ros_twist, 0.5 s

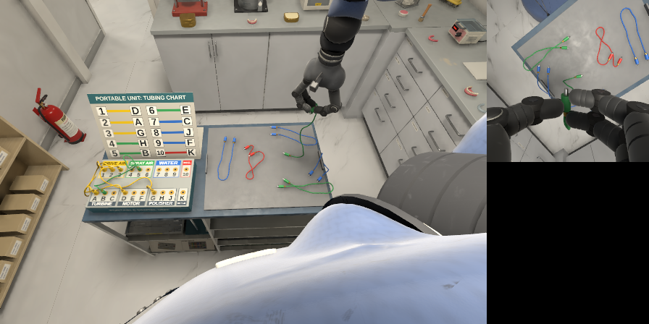R 502 -466 355, -1 1 -100, 89 46 0, 3, tips 0 -16 159, 15 10 161, -15 8 161. Base. Head -25 58. Camera 114 -41 900, 47 -22 -85, -43 -90 -1

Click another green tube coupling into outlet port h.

twist: {linear: {x: 0.068, y: 0.144, z: -0.243}, angular: {x: -0.01, y: 0.01, z: -0.70}}
gripper: {position: 0.000}
thumb: {thumb_x: 0.000, thumb_y: 0.000, thumb_z: 0.000}
index: {index_x: 0.000, index_y: 0.000, index_z: 0.000}
middle: {middle_x: 0.000, middle_y: 0.000, middle_z: 0.000}
cmd_vel: {linear: {x: 0.000, y: 0.000}, angular: {z: -0.002}}
head: {pan: 0.00, tilt: 0.00}
